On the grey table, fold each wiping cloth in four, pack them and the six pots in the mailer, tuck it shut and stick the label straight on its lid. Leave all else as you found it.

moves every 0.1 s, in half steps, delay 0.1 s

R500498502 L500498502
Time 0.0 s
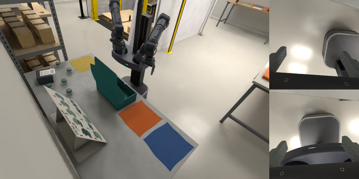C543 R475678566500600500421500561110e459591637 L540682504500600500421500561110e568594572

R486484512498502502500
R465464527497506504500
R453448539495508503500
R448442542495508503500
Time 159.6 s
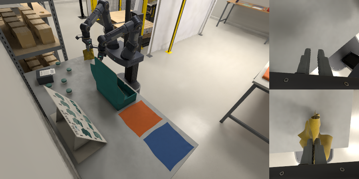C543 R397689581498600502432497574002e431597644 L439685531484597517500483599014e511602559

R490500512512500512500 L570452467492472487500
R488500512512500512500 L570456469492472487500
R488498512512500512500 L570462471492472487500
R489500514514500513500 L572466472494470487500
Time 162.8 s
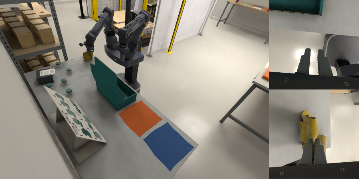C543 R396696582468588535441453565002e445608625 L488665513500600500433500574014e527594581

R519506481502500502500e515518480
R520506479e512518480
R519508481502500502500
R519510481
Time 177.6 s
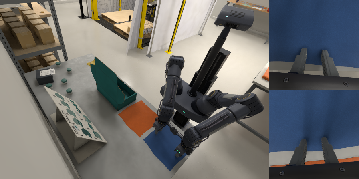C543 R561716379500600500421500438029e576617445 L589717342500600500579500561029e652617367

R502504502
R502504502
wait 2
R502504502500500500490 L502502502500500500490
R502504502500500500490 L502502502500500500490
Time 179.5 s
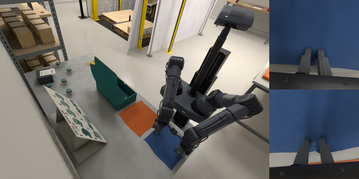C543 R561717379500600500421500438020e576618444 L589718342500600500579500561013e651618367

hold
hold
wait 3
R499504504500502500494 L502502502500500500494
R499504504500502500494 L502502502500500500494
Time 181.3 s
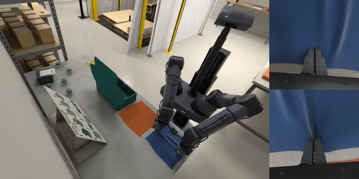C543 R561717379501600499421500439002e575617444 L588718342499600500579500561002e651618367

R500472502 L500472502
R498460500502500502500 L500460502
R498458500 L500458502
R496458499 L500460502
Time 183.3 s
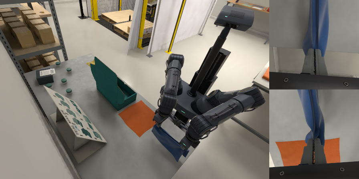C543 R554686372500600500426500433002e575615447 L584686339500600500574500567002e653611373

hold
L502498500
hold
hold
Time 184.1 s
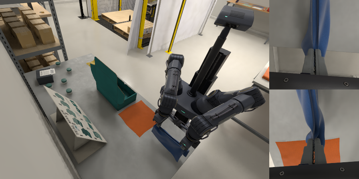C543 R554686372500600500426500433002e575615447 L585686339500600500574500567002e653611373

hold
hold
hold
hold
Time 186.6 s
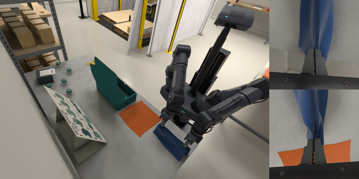C543 R564699382483598485428478434002e585603458 L595699348484597485572522566002e668603382

R523520522490500511500 L523520520490500511500
R523520522490500511500e543488507 L523520520490500511500
R523520522490500511500 L523520520490500511500
R521520522490500512500 L521520520490500511500
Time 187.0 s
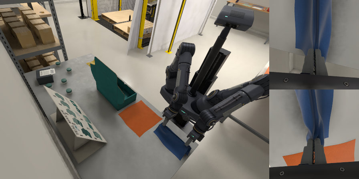C543 R569703386477595478430468436002e592601460 L599703352476595478570532564002e672600387

R519520521490500512500 L519520519490500511500
R517518519490500511500 L517518519490500511500
R517516517490500509500 L517516517490500511500
R515516517492500509500 L517516517490500509500
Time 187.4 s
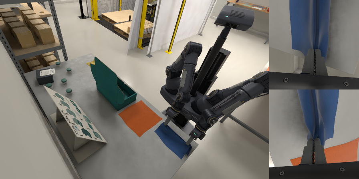C543 R573708389469591472433458439002e603600461 L603708356469591472567542561002e673598390

R515518517492500509500 L515516517493500507500
R515518517494500509500 L516516515493500507500
R516516515493500507500 L514516513493500507500
R514516514493500507500 L514516513493500507500
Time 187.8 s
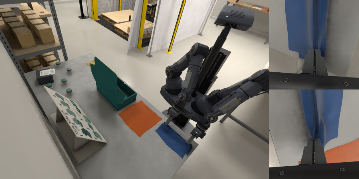C543 R576712392464587467436451441002e614601461 L607712359464587467565549559002e672597392

R510514512495500507500 L512514512493500507500
R507508509497500506500 L507508509495500505500
hold
hold
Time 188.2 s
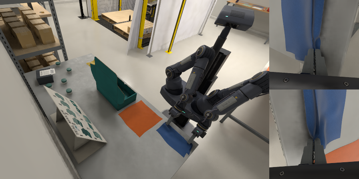C543 R579715394460584463438446443002e623604460 L609715361460584463563554556002e673598390

hold
hold
R507494507502502498500 L507494507503500496500
R512490512505502495500 L512488512505500495500
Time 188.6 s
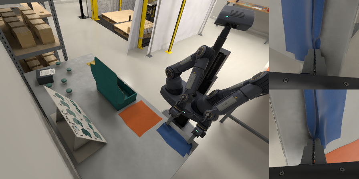C543 R579715395460584464438446443002e623604460 L609715361460584464563554556002e673599389

R513488516505500493500 L515486517505500493500
R513492516505500493500 L515490517505500493500
R515494517507500493500 L516494515505500493500
R515496517507500493500 L516498515507500493500
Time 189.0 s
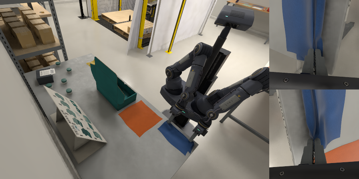C543 R582713397464587468435451441002e619601463 L612713364464588467565548559002e674596395

R515500517505500493500 L515500517507500493500
R515502517505500493500 L515502517505500493500
R517504517505500493500 L517504517505500493500
R515506517505500493500 L515506517505500493500
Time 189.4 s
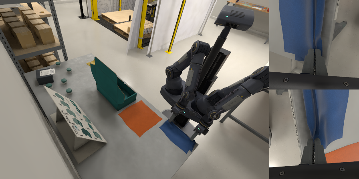C543 R585713400469591471433458439002e614599465 L616713367469591472567542561002e676596397

L510504512
R503500505502500498500
hold
hold
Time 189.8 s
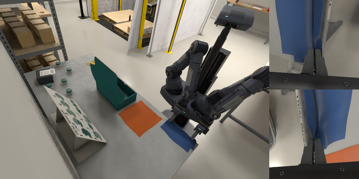C543 R587714402471592474432461438002e612599465 L617714369471592473568539561002e677595397

L500498502
hold
hold
L500498500
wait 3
R493486495505500495500 L493484493505498495500
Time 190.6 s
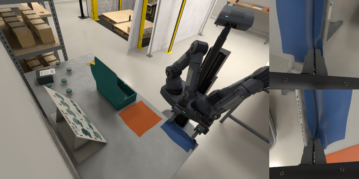C543 R587714402471592474432461438002e612599465 L617714368471592473568539561002e677596397

R484472487510500488500 L484472485510498488500
R478466484513500484500 L478466486513500484500
R482466487513500486500 L481466491515502484500
R488462490513500486500 L487462494514500486500
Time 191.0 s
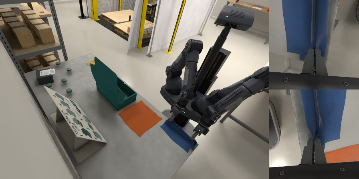C543 R584710399478595479430470436002e601597466 L614710366478595479570531564002e677596396

R493462495514500486500 L490462496513500486500
R494464497513500486500 L494462497513500486500
R496464499513500486500 L496464499513500486500
R498462502513500486500 L498462500513500486500
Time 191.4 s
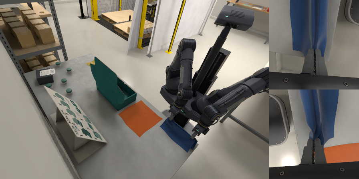C543 R582702397487599489427483434002e592597467 L612702364488599489573517566002e677596395

R500460502513500486500 L498460502513500486500
R500462502513500486500 L500460502513500486500
R502460502513500486500 L502460502513500486500
R502462502513500486500 L502462502513500486500
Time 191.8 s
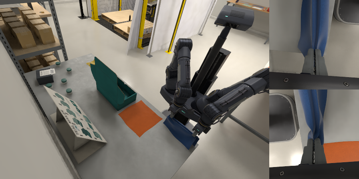C543 R582694397498600498426497433002e587598467 L612694364498600498574503567002e675596394

R501462504512502488500 L503462505511500486500
R501476504508500491500 L501476504508500491500
R501490504503500496500
hold
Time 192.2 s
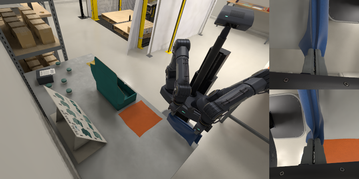C543 R582687397506600506426508433002e584599467 L612687364506600506574491567002e673597393

hold
hold
hold
hold
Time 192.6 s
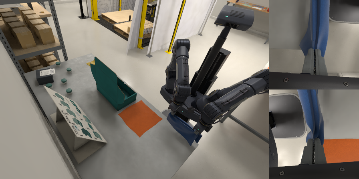C543 R582687397506600506426509433002e584599467 L612687364506600506574491567002e673597392

hold
hold
hold
hold
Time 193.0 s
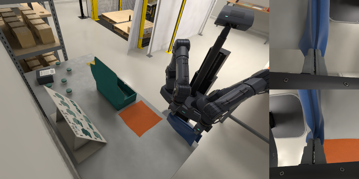C543 R582687397506600506426509433002e584599467 L612687364506600506574491567002e673597392

hold
hold
R498510500505500495500 L500508500503500494500
R496520497510500489500 L496518497508500489500
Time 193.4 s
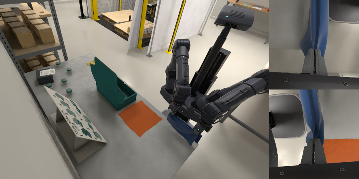C543 R582687397506600506426509433002e584599467 L612687364506600506574491567002e673597392

R493524495513500486500 L493524495513500486500
R491520494510500488500 L493522495512500488500
R489518494508500491500 L491518494508500491500
R487516492505500495500 L488514490503500494500
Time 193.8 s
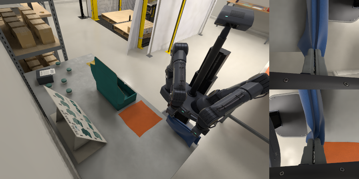C543 R581691396514598513427519434002e581603460 L611691363515598513573480566002e666600386

R484512487503500496500 L482512485503500496500
R480512485503500496500 L478512484503500496500
R477512482503500496500 L479510482503500496500
R477512482503500496500 L479510482503500496500
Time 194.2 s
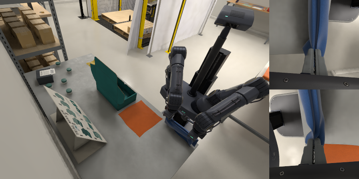C543 R577694393518597516428524435002e578607455 L607695360518597516572476565002e660603382

R479512482503500496500 L479512482503500496500
R479514482503500496500 L479514482503500496500
R479516482503500496500 L477516482503500496500
R478518484503500496500 L479518482503500496500
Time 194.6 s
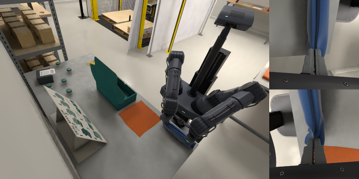C543 R573697389520596518429527435002e575612450 L603697356520596518571472565002e654607377

R479520482502500498500 L479520482
R477520482502500498500 L479520482502500498500
R477520482502500498500 L479520482502500498500
R478522484503500496500 L479520482503500496500
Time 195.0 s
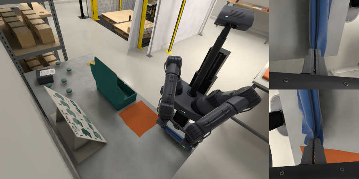C543 R568702384522595520430530436002e572619444 L598702351522595520571470564002e648613373

R478522484503500496500 L479520482
R480520485 L480520485501500496500
R482518485502500498500 L482520487503500496500
R484518487503500496500 L482518487
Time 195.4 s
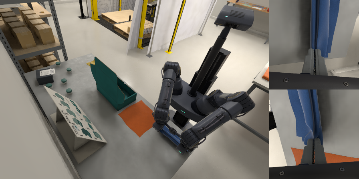C543 R563706380524594522430533436002e569626439 L593706347525594522570467564002e642618369

R482518487 L482518487502500498500
R484518487 L486516487
R486516487502500498500 L486516489500500498500
R488516490 L486516489500500498500
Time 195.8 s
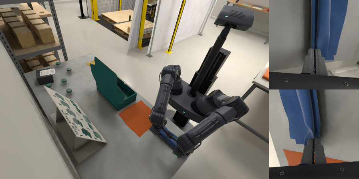C543 R560710377526594523431535437002e567633435 L590710344526594524569465563002e637624367

R485516491502500498500 L486516489502500498500
R487514492500500498500 L489514492502500498500
R492510497500500498500 L495508495
hold
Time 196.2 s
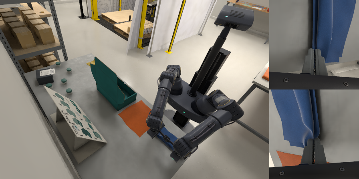C543 R557714374527593525431537437002e566641432 L587714341527593525569463562002e633629365

hold
R502498502
L499498504
R504498499 L497498506
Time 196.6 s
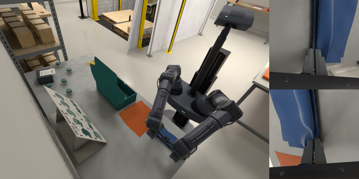C543 R557715374528593525432537437002e566642432 L587714341527593525569463562002e632630365

R507498497 L494498509
R509500495 L492498511
R507500495 L492498511
R507498495 L492500511
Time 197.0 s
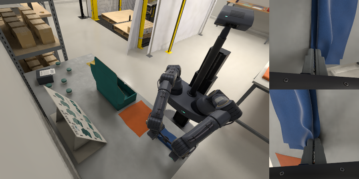C543 R558715373528593525431537437002e566643431 L585714342527593525569463562002e632630365

R509498495 L494500511
R509500495 L494498511
R509500495 L494498509
L495498507
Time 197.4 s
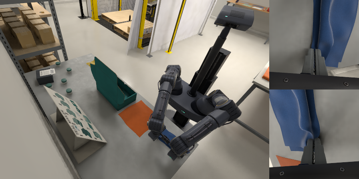C543 R559715371528593525431537437002e567644430 L584715344527593525569463563002e631630366

R502498500
hold
hold
R499498504500500500512 L502498502500500500512
hold
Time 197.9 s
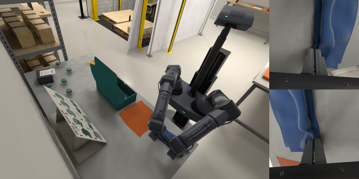C543 R560715371528593525431537437002e568645429 L583715344527593525569463562002e630630366

hold
hold
hold
hold
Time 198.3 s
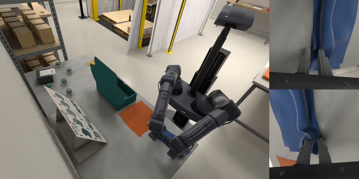C543 R559715371528593525431537437014e568645429 L583715344527593525569463562014e631630366

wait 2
R496492497 L494492497
R493482493498500502500 L489486492498500502500
R491476492497500504500 L491480494
R494472497497500504500 L494474497497500504500
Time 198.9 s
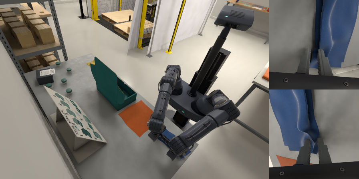C543 R558713369527593524431536437014e568647429 L582713343527593524569464563014e630630366

R496468501495500505500 L498468500495500503500
R495464507492500509500 L500466500493500505500
R493458515488500512500 L503460505490500511500
R494452525485500516500e517406543 L507454507485500518500
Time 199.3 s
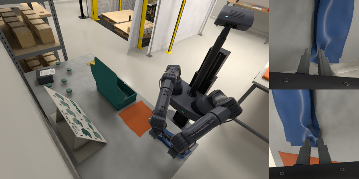C543 R557706369522595521430530436014e569642431 L582707342524595521570468564014e632627368

R496444538483500517500 L514444514483500519500
R496440550483500517500 L521436520483500519500
R494434560483500517500 L529430523483500519500
R496436560485500516500 L531432523485500518500
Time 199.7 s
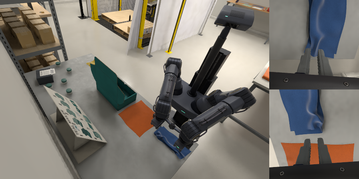C543 R556695378510599509427513433014e572620443 L585695345510599509573486567014e643614373

R497458540492500511500 L519456517
L507482507497500504500
R498502502
L500500500
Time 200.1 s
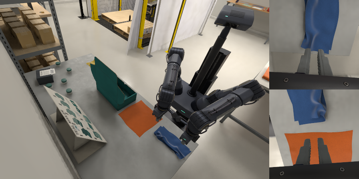C543 R555688384504600503426505433014e575608455 L588688348504600503574495567014e653606379

R499496508500500500536 L497498508500500500536
R477494531 L476494533
R452492557498500502500 L452492557498500500500
R437490573 L437490573498500502500
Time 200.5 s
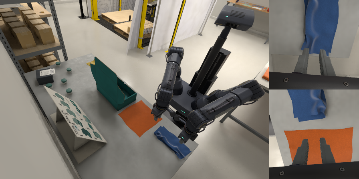C543 R552687388504600504426505433030e574607456 L585687351503600504574495567028e652606380

R437490573498500502500 L437490573498500502500
R437492571 L439490571498500502500
R439492571500500502500 L440492569498500502500
R439490571499500504500 L437492571
